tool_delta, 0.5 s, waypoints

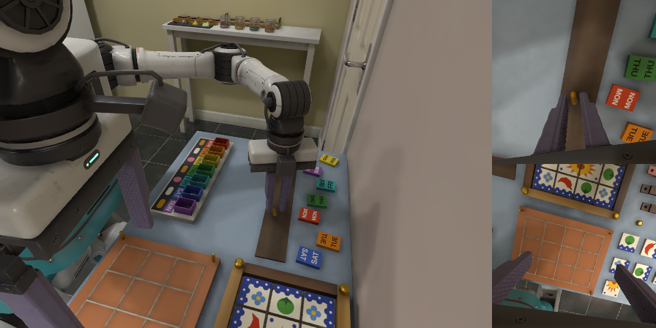R -134 281 169, 0 100 0, -14 0 -99, 128. L 80 469 447, 0 100 0, 99 0 11, 19. Base. Camera 504, 2 62 78, 100 -3 0

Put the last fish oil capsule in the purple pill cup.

R500500500 L500499517501500499500 B500500500
